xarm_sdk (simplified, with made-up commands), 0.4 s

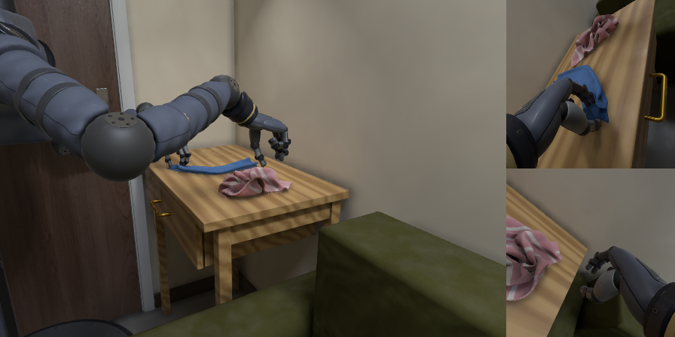R 608 -237 933, 21 3 -98, 97 14 21, 35, tips 15 22 124, 24 72 125, 6 71 125, -10 40 66, -21 39 60. L 467 227 818, 8 -8 -99, -72 69 -11, 34, tips 15 -18 125, 24 -66 125, 6 -67 125, -10 -40 66, -22 -39 59. Base. Camera 218 -963 1144, 41 87 -28, 91 -42 0
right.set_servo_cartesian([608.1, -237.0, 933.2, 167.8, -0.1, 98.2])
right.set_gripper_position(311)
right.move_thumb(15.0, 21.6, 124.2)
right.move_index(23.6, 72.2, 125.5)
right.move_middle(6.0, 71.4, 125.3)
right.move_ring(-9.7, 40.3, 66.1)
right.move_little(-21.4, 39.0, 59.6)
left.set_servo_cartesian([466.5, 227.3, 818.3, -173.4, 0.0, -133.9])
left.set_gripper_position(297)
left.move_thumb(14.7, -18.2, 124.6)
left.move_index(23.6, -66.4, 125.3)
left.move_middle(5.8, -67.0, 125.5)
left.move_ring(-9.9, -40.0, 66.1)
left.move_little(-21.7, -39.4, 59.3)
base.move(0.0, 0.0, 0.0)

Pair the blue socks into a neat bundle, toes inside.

right.set_servo_cartesian([609.1, -236.8, 932.8, 167.9, -0.1, 98.2])
right.set_gripper_position(314)
right.move_thumb(15.2, 21.4, 124.4)
right.move_index(23.7, 71.5, 125.6)
right.move_middle(6.0, 70.7, 124.9)
right.move_ring(-9.8, 40.5, 65.3)
right.move_little(-21.2, 39.0, 59.5)
left.set_servo_cartesian([471.2, 222.7, 814.3, -173.0, -0.1, -133.9])
left.set_gripper_position(161)
left.move_thumb(14.7, -26.6, 124.8)
left.move_index(23.6, -58.4, 125.4)
left.move_middle(5.8, -58.9, 125.5)
left.move_ring(-10.0, -40.5, 65.3)
left.move_little(-21.3, -39.4, 58.8)
base.move(-0.1, 0.0, 0.0)
